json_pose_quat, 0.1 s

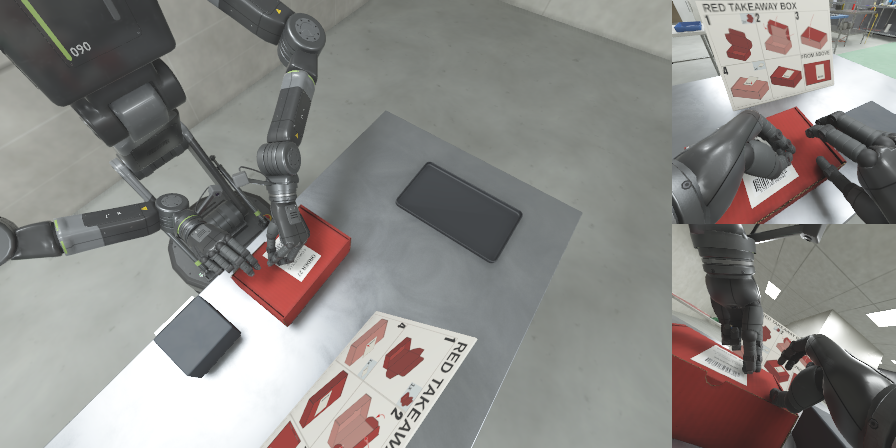R 516 -89 103, 82 8 -57, 57 1 82, 38, tips 15 21 124, 24 74 125, 6 74 125, -10 40 66, -22 40 59. L 536 -39 90, -6 -57 -82, -99 10 0, 0, tips 15 -42 122, 24 -49 125, 6 -48 124, -10 -41 60, -22 -40 55. Base. Camera 822 -149 747, -32 36 -87, 74 67 0
{"right": {"position": [0.516, -0.089, 0.103], "rotation": [0.302, 0.609, 0.645, 0.350], "gripper": 0.038, "thumb": [0.015, 0.021, 0.124], "index": [0.024, 0.074, 0.125], "middle": [0.006, 0.074, 0.125], "ring": [-0.010, 0.040, 0.066], "little": [-0.022, 0.040, 0.059]}, "left": {"position": [0.536, -0.039, 0.090], "rotation": [0.225, 0.639, -0.707, 0.203], "gripper": 0.000, "thumb": [0.015, -0.042, 0.122], "index": [0.024, -0.049, 0.125], "middle": [0.006, -0.048, 0.124], "ring": [-0.010, -0.041, 0.060], "little": [-0.022, -0.040, 0.055]}, "base": [0.000, 0.000, 0.000]}

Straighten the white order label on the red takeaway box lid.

{"right": {"position": [0.516, -0.089, 0.102], "rotation": [0.302, 0.609, 0.645, 0.349], "gripper": 0.043, "thumb": [0.015, 0.015, 0.125], "index": [0.024, 0.073, 0.125], "little": [-0.021, 0.039, 0.059]}, "left": {"position": [0.576, -0.037, 0.089], "rotation": [0.225, 0.639, -0.707, 0.202], "thumb": [0.017, -0.044, 0.122], "index": [0.023, -0.049, 0.125], "middle": [0.006, -0.049, 0.125], "little": [-0.021, -0.041, 0.055]}}
